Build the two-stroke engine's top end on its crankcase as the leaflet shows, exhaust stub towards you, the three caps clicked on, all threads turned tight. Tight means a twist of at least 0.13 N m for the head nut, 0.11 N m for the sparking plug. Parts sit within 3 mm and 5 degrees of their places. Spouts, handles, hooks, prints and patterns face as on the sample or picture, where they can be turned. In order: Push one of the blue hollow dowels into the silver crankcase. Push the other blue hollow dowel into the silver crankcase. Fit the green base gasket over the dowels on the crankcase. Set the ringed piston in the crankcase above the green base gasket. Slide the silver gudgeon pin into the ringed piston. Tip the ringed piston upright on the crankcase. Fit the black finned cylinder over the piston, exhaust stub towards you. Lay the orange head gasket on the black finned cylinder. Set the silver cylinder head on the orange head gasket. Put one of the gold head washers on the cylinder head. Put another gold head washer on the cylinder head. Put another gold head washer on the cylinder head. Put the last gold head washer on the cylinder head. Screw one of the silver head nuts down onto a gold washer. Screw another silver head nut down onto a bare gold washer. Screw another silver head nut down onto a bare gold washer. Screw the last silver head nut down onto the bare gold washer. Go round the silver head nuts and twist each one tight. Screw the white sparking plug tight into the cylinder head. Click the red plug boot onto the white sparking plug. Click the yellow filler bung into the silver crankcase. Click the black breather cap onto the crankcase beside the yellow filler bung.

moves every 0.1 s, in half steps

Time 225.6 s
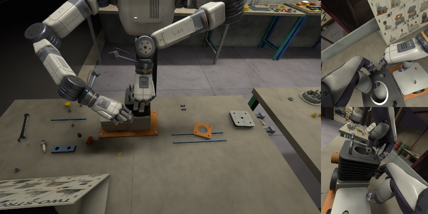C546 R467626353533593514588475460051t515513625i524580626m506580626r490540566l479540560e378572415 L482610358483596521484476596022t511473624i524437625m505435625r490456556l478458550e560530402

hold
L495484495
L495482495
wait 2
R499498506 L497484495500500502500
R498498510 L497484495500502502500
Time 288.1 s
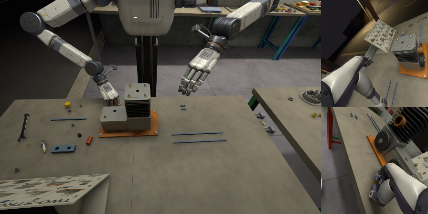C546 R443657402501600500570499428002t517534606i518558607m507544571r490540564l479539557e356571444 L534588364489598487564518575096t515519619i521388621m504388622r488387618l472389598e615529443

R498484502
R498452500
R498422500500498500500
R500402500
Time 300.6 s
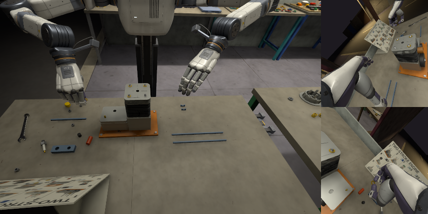C546 R435600349500600499536499407002t517534606i518558608m506544570r490540563l479539557e362552424 L534587364489598487564518575096t515519619i521388621m504388622r488387618l472389598e615529443

R588436518502478500500
R588436516500478500500
R594446518500476498500
R598462520500474498500e550488450
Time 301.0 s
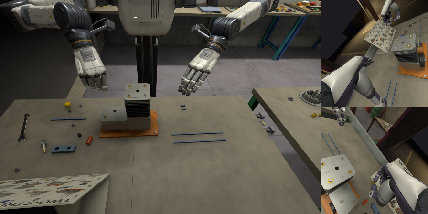C546 R456585353500600500553500415002t517534606i518558608m506544570r490540563l479539557e371550413 L534588364489598487564517575096t515519619i521388621m504388622r488387618l472389598e615529443

R602490521500474500500
R602518519500476500500
R600542519500476500500
R590556517500478500500
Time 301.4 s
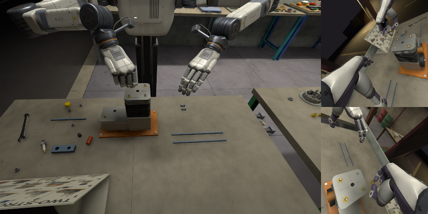C546 R478587358500600500568500426002t517534606i518558608m506544570r490540563l479539557e384552403 L534588364489598487564518575096t515519619i521388621m504388622r488387618l472389598e615529443

R574562516500482498500
R555556512500486498500
R529536507
hold
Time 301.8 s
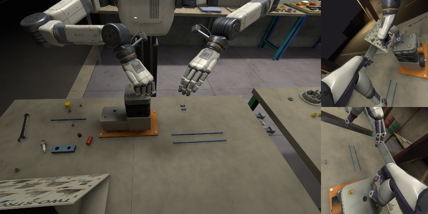C546 R490598360500600500575500434002t517534606i518558608m506544570r490540563l479539557e392558400 L534588364489598487564518575096t515519619i521388621m504388622r488387618l472389598e615529443

hold
hold
hold
R498504498497500495500e491498504
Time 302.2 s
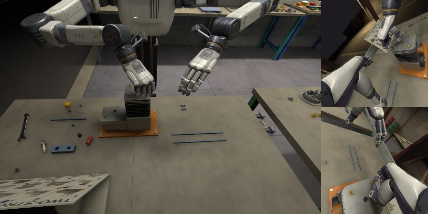C546 R490598360500600500575500434002t517534606i518558608m506544570r490540563l479539557e392558400 L534588364489598487564518575096t515519619i521388621m504388622r488387618l472389598e615529443

R496508499494500491500
R496508501496500491500
R498508502497500493500
R500508498
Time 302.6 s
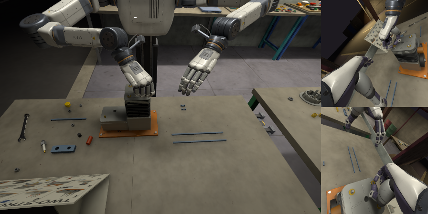C546 R489600360506600497575494434002t517534606i518558608m506544570r490540563l479539557e389560402 L534588364489598487564518575096t515519619i521388621m504388622r488387618l472389598e615529443

R500508500
R500508500
R500510500
hold
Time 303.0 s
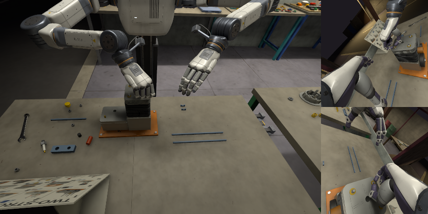C546 R490602360506600497575493434002t517534606i518558608m506544570r490540563l479539557e389561402 L534588364489598487564518575096t515519619i521388621m504388622r488387618l472389598e615529443

hold
hold
Rt501500500i500499499
Rt500499500i500499500
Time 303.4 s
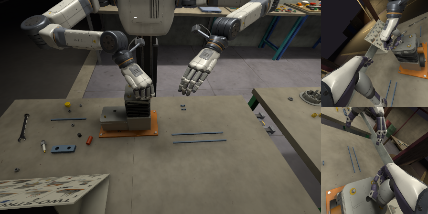C546 R490602360506600497575493434002t518534606i518558608m506544570r490540563l479539557e389561402 L534588364489598487564518575096t515519619i521388621m504388622r488387618l472389598e615529443

Rt500498500i500502500
Rt499495501i499505500
Rt500496500i499507500m500500501r500500501l500500501
Rt500498500m500500502r500500502
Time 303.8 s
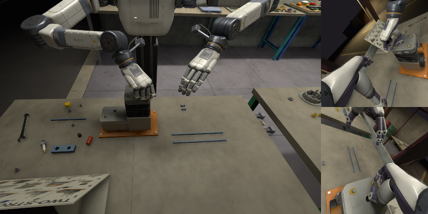C546 R490602360506600497575493434008t517530606i518562608m506544571r490540564l479539557e389561402 L534588364489598487564518575096t515519619i521388621m504388622r488387618l472389598e615529443

Rm500500502l500500502
Rm500500502
Rm500500502r500500501
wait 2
R500454500
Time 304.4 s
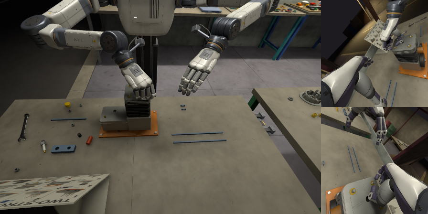C546 R490601360506600497575493434010t517529606i517565608m506543574r490540566l478539559e389561402 L534588364489598487564518575096t515519619i521388621m504388622r488387618l472389598e615529443

R498408502
R484394507
R465420516
R439476523
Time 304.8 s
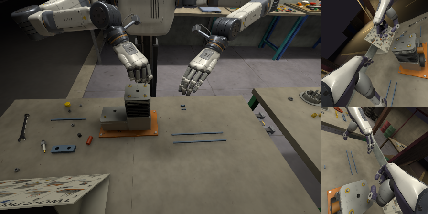C546 R485582362506600496575493434010t517529606i517565608m506543574r490540566l479539559e386552402 L534588364488598487564518575096t515519619i521388621m504388622r488387618l472389598e615529443

R419530530500498500500e425504553
R410560534
R408566534
R412564535500500500500
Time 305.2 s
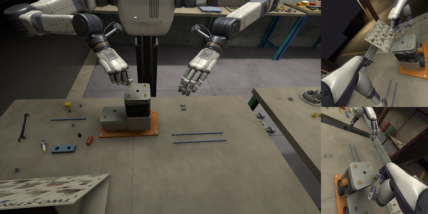C546 R466594369506600496575493434010t517529606i517565608m506543574r490540566l479539559e370555415 L534588364488598487564518575096t515519619i521388621m504388622r488387618l472389598e615529443

R412562535
R410564536
R410566536
R412564535
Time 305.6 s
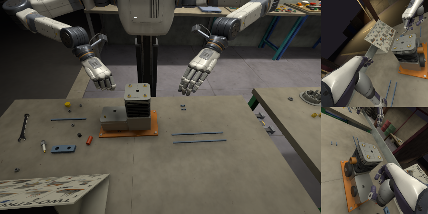C546 R447608377506600496575493434010t517529606i517565608m506543574r490540566l479539559e356555434 L534588364488598487564518575096t515519619i521388621m504388622r488387618l472389598e615529443

R412564535
R412562535
R410564534500500502500
R408564534
